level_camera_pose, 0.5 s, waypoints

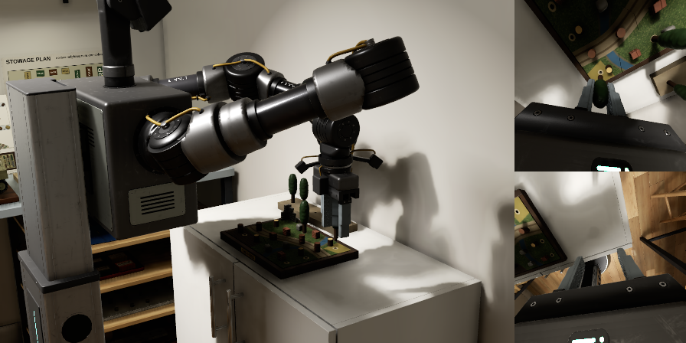R 149 511 1344, 0 100 -1, 39 -1 -92, 60. L 177 583 1581, 0 100 0, 25 0 97, 22. Base. Camera 1481, -1 28 96, 100 3 0
R537628586500600499539499408060 L544646645500600500525500597022 B500500500

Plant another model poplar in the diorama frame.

L544647645500600500525500597000
